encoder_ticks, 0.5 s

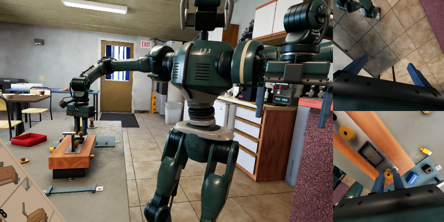R joints 79 73 -99 109 81 -73 -165, 394 -363 107, 0 0 -100, 38 -92 0, 23. L joints 7 101 2 122 104 -92 32, 327 392 302, 0 0 -100, 0 100 0, 110. Torso joints 456. Base. Camera 843 443 373, -78 -60 -17, -61 79 7
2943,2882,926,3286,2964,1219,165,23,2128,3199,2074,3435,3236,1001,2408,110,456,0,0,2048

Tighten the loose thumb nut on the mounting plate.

2915,2884,959,3286,2959,1213,625,0,2128,3199,2074,3435,3236,1001,2408,110,456,0,0,2048
